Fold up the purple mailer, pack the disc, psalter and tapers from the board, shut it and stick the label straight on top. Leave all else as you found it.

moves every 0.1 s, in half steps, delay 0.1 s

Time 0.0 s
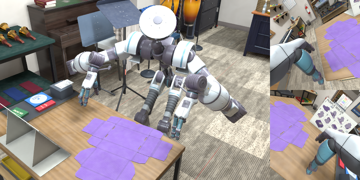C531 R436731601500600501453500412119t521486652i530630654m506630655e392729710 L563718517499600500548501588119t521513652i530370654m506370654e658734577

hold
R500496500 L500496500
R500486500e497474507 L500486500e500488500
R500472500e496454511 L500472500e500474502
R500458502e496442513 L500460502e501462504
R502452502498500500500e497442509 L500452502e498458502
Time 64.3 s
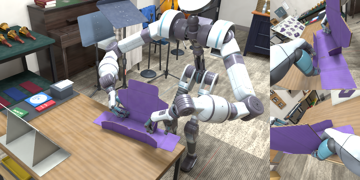C531 R494748589582552475455530416000t522546653i529562653m506569654e465708740 L538732525502599513598501479058t521481653i530403654m506403655e662708547

L494574461505494478500
L510580501502494488500
L532566530502490504500
L546546554503484518500
L547530565501482527500i500501500
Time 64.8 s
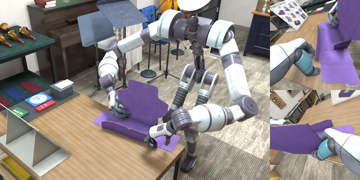C531 R494748589582552475455530416000t522546653i529562653m506569654e464708740 L541747520508597523599494490058t521481653i530402654m506403655e665713550

L531518565494494526500e603526542
L515512560486510522500
L498508546482522516500
L492508535481528510500i501500500
L480504530481532507500i501499500
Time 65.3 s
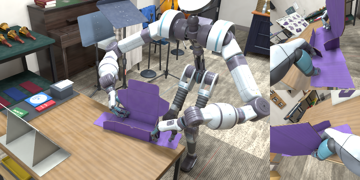C531 R494748589582552475455530416000t522546653i529561653m506569654e465708740 L546750533490598515599512488058t521481653i529404654m506403655e680717557

L469504531479534506500
L454506537481536505500
L438508542477536502500m502494500
L423506539473532498500i502495501m502491501
L416506532470524496500m503487501
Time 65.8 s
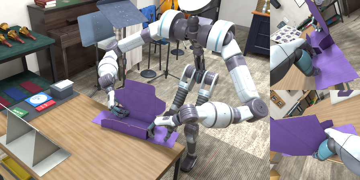C531 R493750590582553476455531416000t514543653i529557651m506564651e464708741 L539750538484599500592515463052t521481653i529406654m503412654e675719556

L424506522474516491500i502494500m503485501
L438506521478512489500m504481501
L469498497i500499499m504490500
L493496496494504495500i499502500
L509488502508502494500m501499500
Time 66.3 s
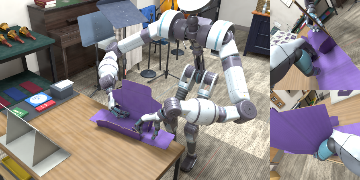C531 R494750589582552475454531417000t513545653i529559652m506565652e465709740 L523750540487598484588505453062t521481653i531400654m507396654e659719554

L516474503519500490500m501502500
L517458501525496489500m500503501
L516448500526490491500m500504501
L506436490519478493500m499504501
L494434476512470495500m499504500
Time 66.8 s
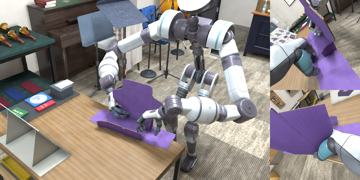C531 R494750589581552474454531417000t513545653i529559652m506566652e465709740 L527742542494600499589505455061t521481653i530402655m509398655e658716551

L479452456512470492500m498503500
Rt510527490m500495497 L468478442519472487500m497502499
L460498433521476484500
L461510431521478484500e436474486
L471534450516482487500
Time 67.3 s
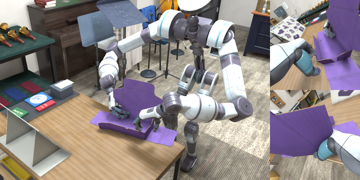C531 R494750589581552475454531416000t512546652i529558652m506567652e465709740 L522732531502599513598501479058t521481653i530402655m506403654e647710547

L485558472511486491500
L502558504
L515538526500498500500
L520518535
L519508534
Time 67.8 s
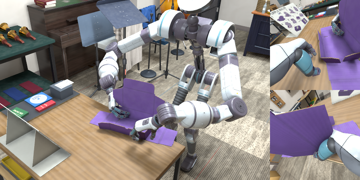C531 R494750589582552475455531416000t512546652i529558652m506567652e465709740 L520742526507597523599495488058t521481653i530402655m506403654e643711548

L512500520
L505496504
L500470479
L503444466503502500500
L527438489506512502500
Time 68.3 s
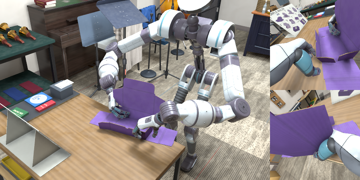C531 R494750589582552475455531416000t512546652i529558652m506567652e465709740 L522741530507597523599496488058t521481653i530402655m506403654e646712548

L556452526510524503500
L574466554512532505500
Rt510526491m501493497 L574474562512532505500
L548488543509522502500
hold
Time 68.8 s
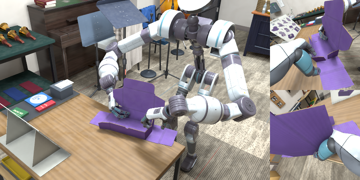C531 R494750589581552475455531416000t512546652i529558652m506567652e465709740 L536728536508596527595501469058t521481653i530402655m505403654e655710547

hold
hold
L500502500
hold
L500502500
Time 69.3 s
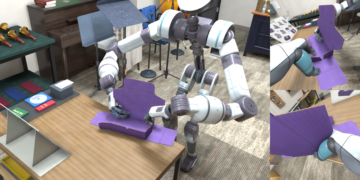C531 R494750589581552475455531416000t513546652i529558652m507567652e465709740 L538728538509595529594501465058t521481653i530402655m505403654e656710547

hold
L500502500
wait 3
R501514498
R501522498
R503522500
Rt511528490m499496499
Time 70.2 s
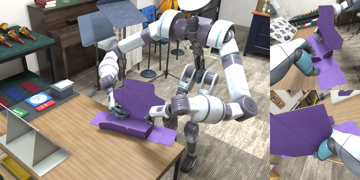C531 R494751589581552475454531416000t514545653i529558652m507567652e465709740 L539728539509595529594501465058t521481653i530402655m505403654e656710547

R503520500 L498504496
hold
L503500503503502500500
L529494527506512502500
L557488550507522504500e547500506
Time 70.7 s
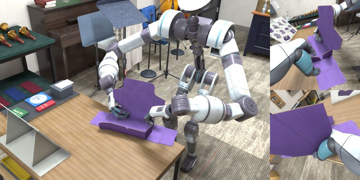C531 R494751589581552475455531416000t515545653i529558652m506567653e465709740 L540728540510595530593502464058t521481653i530402655m505403654e656710547

L566490558506520502500
L562496554504510501500
L558504549
L562506539500502500500
L574512505493500505500
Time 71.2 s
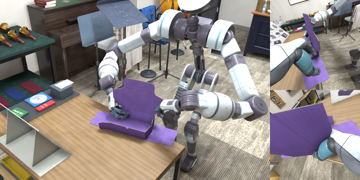C531 R494751589582552475455531416000t515545653i529558652m506567653e465709740 L556726554511594531589505454058t521481653i530402655m505403654e671711550

L583520470485500511500
L578528456486494520500
L561532465492490528500
L542534478499488533500
L529534488503486534500
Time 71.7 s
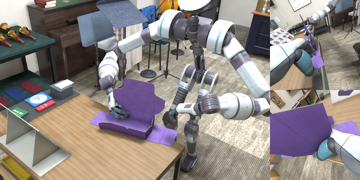C531 R494751589581552475455531416000t515545653i529558652m506568653e465709740 L574732548493597522589516457058t521481653i530403655m505403654e697708558

L522534492506484534500
L522534492505486535500
L519536493505486535500
L519536493505484535500
L519536495505484535500
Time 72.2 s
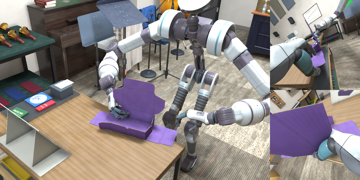C531 R494751589581552475455531416000t515545653i529558652m506568653e465709740 L579740546461589522584545470058t521481653i530403655m505403654e716713575

L521536494505486535500
L518538494506486536500
L518538494506486536500
L518538494506484534500
L517536496506484534500
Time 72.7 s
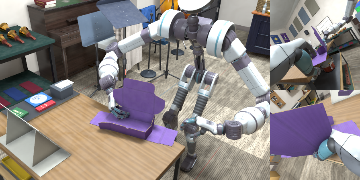C531 R494751589581552475455531416000t515545653i529558652m506568653e465709740 L584747544431570518568571483058t521481653i530403655m505403654e719730599

L515536494506486534500
L514536496504488532500
L508528496502490525500
L504520498503492518500
L500510497e489514517
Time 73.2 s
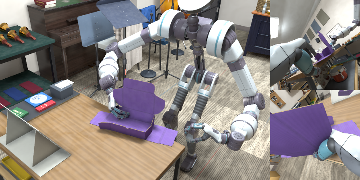C531 R494751589581552475455531416000t515545653i529558652m506568653e465709740 L588754543413549511548587493058t521481653i530403655m505403654e709747621

L498506499e500502503
L498502499500500500500e503498497
hold
hold
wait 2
L495502496
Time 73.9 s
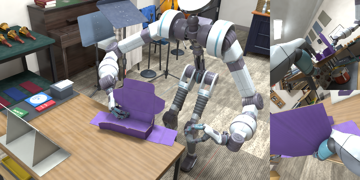C531 R494751589582552475455531416000t515545653i529558652m506568653e465709740 L588755543412547510546588494058t521481653i530403655m505403654e708748623

L494502495
hold
hold
hold
L485492496502500486500
L471484494503498474500
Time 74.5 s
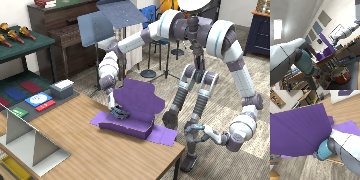C531 R494751589582552475455531416000t515545653i529558652m506568653e465709740 L587755542412547510546588494058t521481653i530403655m505403654e708749623

L464476490504498464500
L461478491507498461500
L459476489505496460500
L458478491505496460500e540404387
L458476491505496460500e527394377
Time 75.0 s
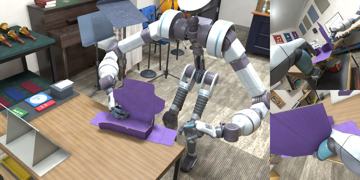C531 R494751589582552475455531416000t515545653i529558652m506568653e465709740 L579751541430570512571571499058t521481653i530403655m505403654e718734604

L456476490504496461500e508394379
L456476490504496461500e484418395
L456476490505498460500e457458417
L456478490505496460500e440482429
L452478489504496461500
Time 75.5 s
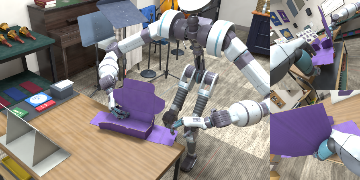C531 R494751589582552475455531416000t515545653i529558652m506568653e465709740 L569746540459590515591541503058t521481653i530403655m505403654e717713576

L442488491504496464500
L429500498504498467500
L417518509500502479500
L415532517494508492500
L438534527487518500500
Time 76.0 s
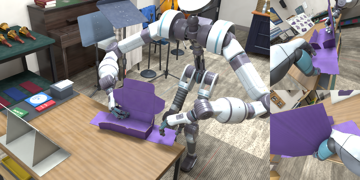C531 R494751589582552475455531416000t515545653i529558652m506567653e465709740 L552746540487598517599513504058t521481653i530403655m505403654e689717560

L462526530480528502500
L469518531477534502500
L463514532477534502500
L451506527478532505500
L442504522478530505500
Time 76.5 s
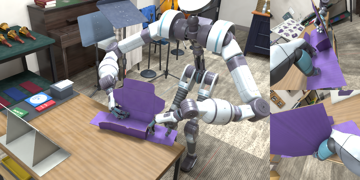C531 R494751589581552475455531416000t516545653i529558652m506568653e465709740 L542751547488599504597512480058t521481653i530403655m505403654e680720559

L431500510476522501500
L427500496476514498500
L436498486480506496500m501500500
L453498481485500496500
L475498487493498496500
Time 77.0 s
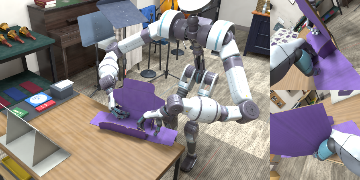C531 R494751589582552475455531416000t516545653i529558652m506568653e465709740 L524750547488598485592505461058t521481653i530403655m506403654e661722556

L490500494m500499501
hold
L500502497
L507490504511500496500m499499500
L515476507521500494500
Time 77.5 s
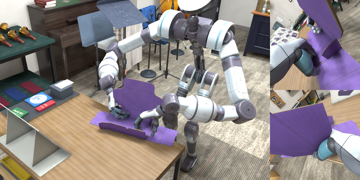C531 R494751589581552475455531416000t516545653i529558652m506568653e465709740 L523750546489598482592503462058t521481653i530403655m506403655e659721555

L518458507528496492500
L516448503528488492500
L506436490519478495500
L495434475511470496500m500501500
L482454453514470493500
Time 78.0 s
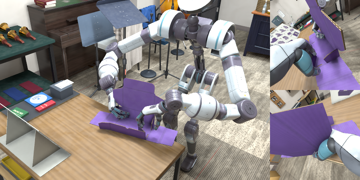C531 R494751589582552475455531416000t516545653i529558652m506568653e465709740 L527738548495600501595506470059t521481653i530403655m506402655e659718553

L472480434520472488500
L466500425524476486500
L466510425523478485500
L475536445517482489500
L488562471511488493500
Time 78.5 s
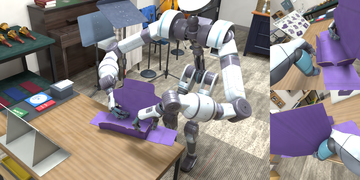C531 R494751589582552475455531416000t516545653i529558652m506568653e465709740 L521733533503598518600499494058t521481653i530403655m506403655e647713549

L502560504505494497500
L511536527e525514511
L515516538
L514508536
L509504521
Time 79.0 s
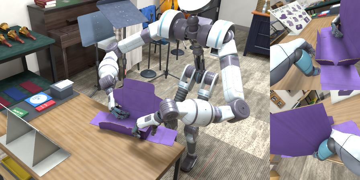C531 R494751589581552475455531416000t516545653i529558652m506568653e465709740 L522743536505597524600495499058t521481653i530402655m506403655e650717551

L503498503
L501472480i500501500
L509446461500502500500
L540444458497508503500i500501500
L577464468495514506500
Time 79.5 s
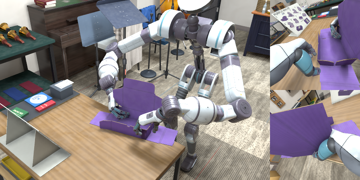C531 R494751589582552475455531416000t516545653i529558652m506568653e465709740 L523737534504597523600496499058t521481653i530403655m506403655e650714550

L602480478494518508500
L611490486492518509500
L614500494493518512500
L611506502494514516500
L588518514496506523500
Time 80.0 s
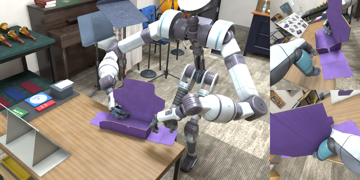C531 R494751589582552475455531416000t516545653i529558652m506568653e465709740 L548731529499599516599503485058t521481653i530403655m506403655e674711551

L563528524498498530500
L545534530500494534500
L540534531500494534500
L536534532501494533500
L534534531503492534500
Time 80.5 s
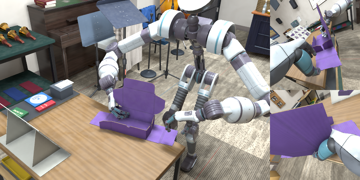C531 R494751589582552475455531416000t516545653i529558652m506568653e465709740 L564736535473596512595529485058t521481653i530403655m506403655e703713565

L534534531502492535500
L536536532500492534500
L534536534500492534500
L536540535502492535500
L537540536502490538500
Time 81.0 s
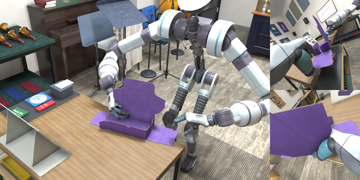C531 R494751589582552475455531416000t516545653i529558652m506568653e465709740 L573743543445583509582556491058t521481653i530403655m506403655e719723589

L537540536501490540500
L537542536502490538500
L536542535502492538500
L533538533502492535500
L525530526501492527500
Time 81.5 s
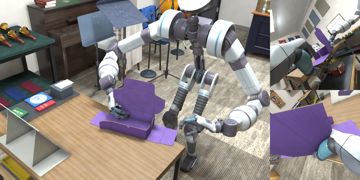C531 R494751589582552475455531416000t516545653i529558652m506568653e465709740 L582751552419559504559581497058t521481653i530403655m506403655e716744627

L516522518500494518500
L506514508
hold
hold
hold
